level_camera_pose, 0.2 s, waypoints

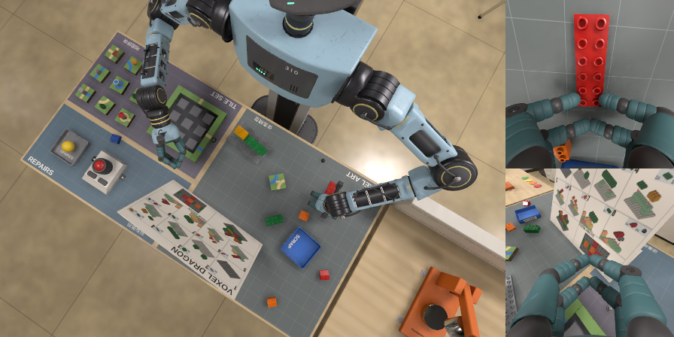R -261 950 167, 21 59 -78, -97 0 -26, 0, tips 19 -7 130, 19 7 130, -19 6 130, -19 -7 130. L 256 1118 26, 0 100 0, 88 0 -48, 20, tips 19 18 108, 19 -18 109, -19 -6 107, -19 6 107. Base. Camera 1115, -1 99 15, 100 1 0
R435737292521559422403500474000t500500500i500500500m500500500r500500500 L564780257500600500588500452020t500500500i500500500m500500500r500500500 B500500500

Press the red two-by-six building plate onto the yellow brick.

Rt500501499i500497498m500496499r500503499 L563778257500600500588500452005t500495497i500508496m500505496r500494496
